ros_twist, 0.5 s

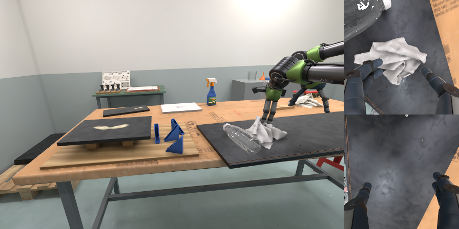R 659 -179 132, 0 0 -100, 100 0 0, 126, tips 0 -75 146, 12 74 147, -12 74 147. L 712 66 118, 22 -9 -97, 59 -78 21, 80, tips 0 50 146, 12 -48 147, -12 -48 147. Base. Camera 275 771 367, 85 -43 -31, -47 -88 -3

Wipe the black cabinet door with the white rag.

right_twist: {linear: {x: 0.000, y: 0.000, z: 0.000}, angular: {x: 0.00, y: 0.00, z: 0.00}}
right_gripper: {position: 0.126}
right_thumb: {thumb_x: 0.000, thumb_y: 0.000, thumb_z: 0.000}
right_index: {index_x: 0.000, index_y: 0.000, index_z: 0.000}
right_middle: {middle_x: 0.000, middle_y: 0.000, middle_z: 0.000}
left_twist: {linear: {x: 0.001, y: 0.001, z: -0.134}, angular: {x: 0.00, y: 0.00, z: 0.00}}
left_gripper: {position: 0.063}
left_thumb: {thumb_x: 0.000, thumb_y: -0.011, thumb_z: 0.000}
left_index: {index_x: 0.000, index_y: 0.013, index_z: 0.000}
left_middle: {middle_x: 0.000, middle_y: 0.013, middle_z: 0.000}
cmd_vel: {linear: {x: 0.000, y: 0.000}, angular: {z: 0.000}}
